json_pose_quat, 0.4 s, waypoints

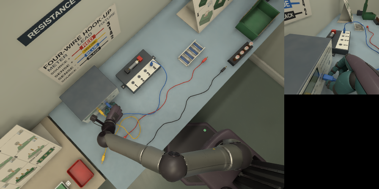R 663 238 48, 61 -2 -79, -3 -100 0, 3, tips 14 35 124, 16 61 127, 7 45 63, -10 43 56, -22 42 51. Base. Camera 406 242 1160, 15 -16 -98, -72 -69 0
{"arm": {"position": [0.663, 0.238, 0.048], "rotation": [0.006, 0.947, -0.013, 0.322], "gripper": 0.003, "thumb": [0.014, 0.035, 0.124], "index": [0.016, 0.061, 0.127], "middle": [0.007, 0.045, 0.063], "ring": [-0.010, 0.043, 0.056], "little": [-0.022, 0.042, 0.051]}, "base": [0.000, 0.000, 0.000]}

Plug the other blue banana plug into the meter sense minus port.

{"arm": {"position": [0.647, 0.234, 0.071], "rotation": [0.009, 0.947, -0.021, 0.321], "gripper": 0.023, "thumb": [0.015, 0.020, 0.124], "index": [0.015, 0.075, 0.125], "middle": [0.007, 0.042, 0.069], "ring": [-0.010, 0.042, 0.061], "little": [-0.022, 0.041, 0.055]}}
